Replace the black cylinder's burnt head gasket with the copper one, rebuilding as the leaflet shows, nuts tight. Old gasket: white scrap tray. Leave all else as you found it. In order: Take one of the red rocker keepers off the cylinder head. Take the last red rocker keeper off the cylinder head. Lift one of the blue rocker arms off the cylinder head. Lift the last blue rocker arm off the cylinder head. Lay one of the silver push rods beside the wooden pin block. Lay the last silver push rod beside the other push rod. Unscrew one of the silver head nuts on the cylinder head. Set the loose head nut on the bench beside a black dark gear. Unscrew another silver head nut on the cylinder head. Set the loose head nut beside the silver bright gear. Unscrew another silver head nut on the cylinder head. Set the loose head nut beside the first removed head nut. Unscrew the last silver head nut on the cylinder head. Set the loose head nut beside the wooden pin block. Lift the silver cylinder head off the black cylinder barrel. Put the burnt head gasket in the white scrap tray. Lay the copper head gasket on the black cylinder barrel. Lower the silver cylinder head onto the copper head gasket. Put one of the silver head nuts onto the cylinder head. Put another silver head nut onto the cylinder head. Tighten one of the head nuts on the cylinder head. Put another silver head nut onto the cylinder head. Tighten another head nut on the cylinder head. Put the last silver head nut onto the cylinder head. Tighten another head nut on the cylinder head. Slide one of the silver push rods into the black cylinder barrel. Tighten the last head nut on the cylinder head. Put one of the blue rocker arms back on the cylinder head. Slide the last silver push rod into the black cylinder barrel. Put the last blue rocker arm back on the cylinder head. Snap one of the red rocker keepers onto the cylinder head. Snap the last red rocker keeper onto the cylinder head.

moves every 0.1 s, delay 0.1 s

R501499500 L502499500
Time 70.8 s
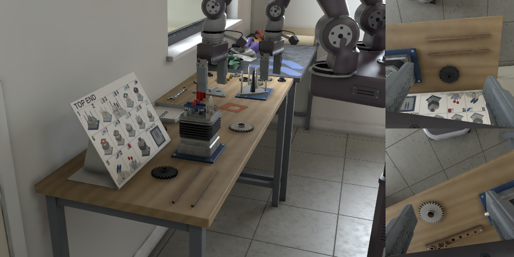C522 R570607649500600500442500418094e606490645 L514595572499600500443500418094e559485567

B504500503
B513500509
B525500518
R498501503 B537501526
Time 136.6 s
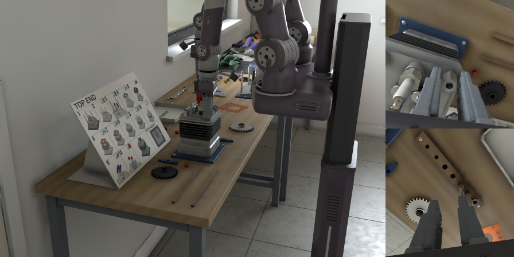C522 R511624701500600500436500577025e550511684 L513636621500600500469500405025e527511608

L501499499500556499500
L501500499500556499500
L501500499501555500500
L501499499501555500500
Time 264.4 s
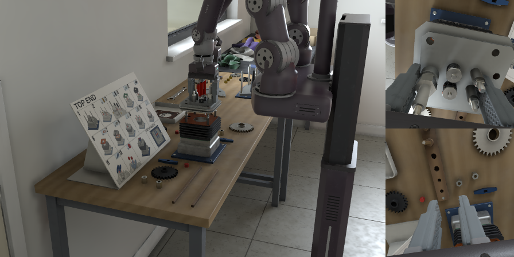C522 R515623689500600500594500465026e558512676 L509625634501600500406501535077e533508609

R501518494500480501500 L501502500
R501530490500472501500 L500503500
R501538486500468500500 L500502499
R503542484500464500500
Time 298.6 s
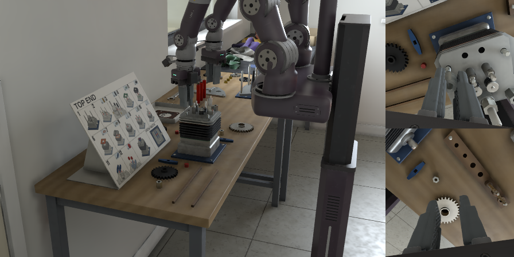C522 R521623685500600499439501579028e561510675 L494628629500600500576500565016e524512607

hold
hold
hold
hold
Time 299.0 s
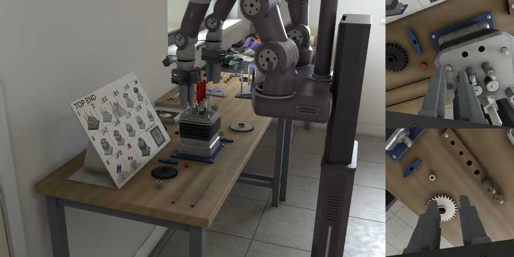C522 R521623687500600499439500579028e561510676 L494628628500600500576500565016e524512607

R501499499
L501500499
hold
R500500499
hold
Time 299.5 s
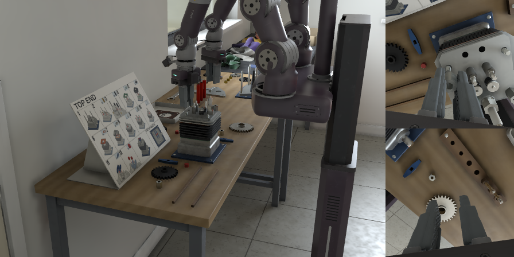C522 R521623687500600500438500579028e561510676 L494628628500600500576500565016e523512607

hold
L500506499
L500513498
L500513498500500501500
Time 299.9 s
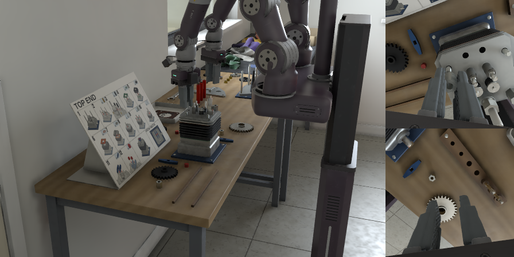C522 R520623687500600500438500579028e560510676 L494630628500600500576500565016e523513607

L501509499
L501504500
hold
L501499499
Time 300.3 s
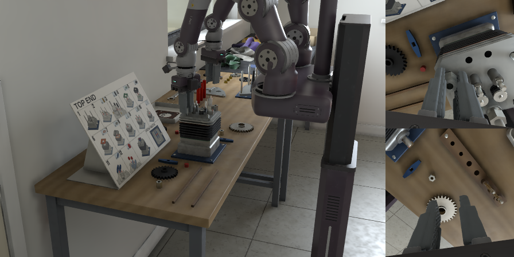C522 R520623687500600500438500579028e560510676 L494634628500600500576500564016e520515609

hold
R501499500500497500500 L501500499
R502501502500485500500 L501502500
R502503504500470500500 L501504500500502500500
R502504504500458500500 L501503500500512500500
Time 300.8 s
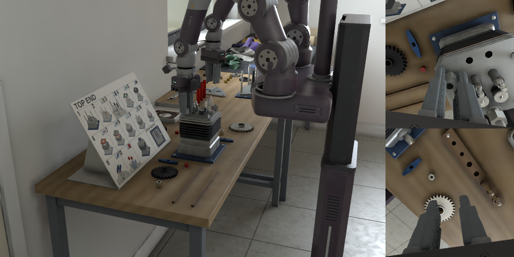C522 R521624687500600500431500572028e560510676 L494635628500600500576500565016e520516609

R502505505500451501500 L501500499500524500500
R502506505500448501500 L501500499500539500500
R502505504500448500500 L501500499500551500500
R501504503501448500500 L500500499500556500500
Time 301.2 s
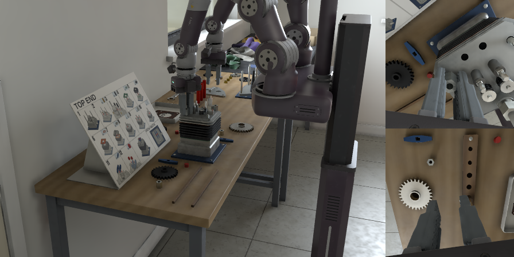C522 R521626689500600499401500510028e559511678 L494635628500600500594500534016e520516609

R501504503501448501500 L500500499500556499500
R501505503500448500500 L500500499500556499500
R501505502500448500500 L500500499500557499500
R500504501500447500500 L500500499500557499500
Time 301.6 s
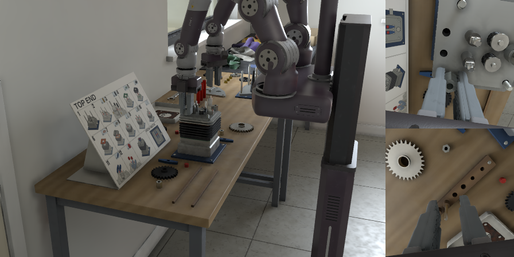C522 R521628691500600500423500437028e557513679 L494635628499600500588501452016e520516609

R500504501500447500500 L500500499500557499500
R500505501500448500500 L500500499500557499500
R501505501500448500500 L500500500500557499500
R501505500500448500500 L500500500500556499500
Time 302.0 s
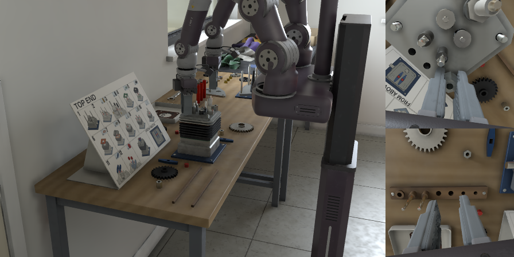C522 R521631692500600500492500400028e556514680 L494635628499600500520500402016e520516609

R501505499500448501500 L500500500500556499500
R501505499500448501500 L500500500499557499500
R501505499500447500500 L500500500499557499500
R501506498500447500500 L500500500499556499500
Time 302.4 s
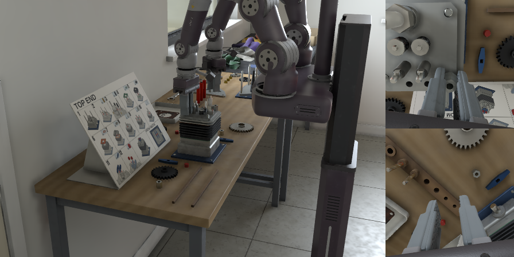C522 R522633692500600500565500424028e554516680 L494635628499600500438500421016e520516609

R502507497500448501500 L500500500499556499500
R503508496500448501500 L500499500499557499500
R504509494500448500500 L500499500500557500500
R504510492500448500500 L500499500500557500500
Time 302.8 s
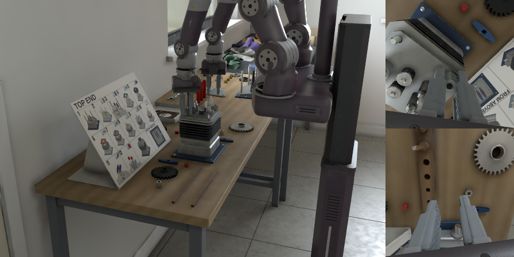C522 R522637690500600500600500494028e552518680 L494635628500600500400500495016e520516609

R505511491500448501500 L500499500500557500500
R509516487500448501500 L500499500500556500500
R512521483500450500500 L501499500500556500500
R513530479500461500500 L501499500500557499500
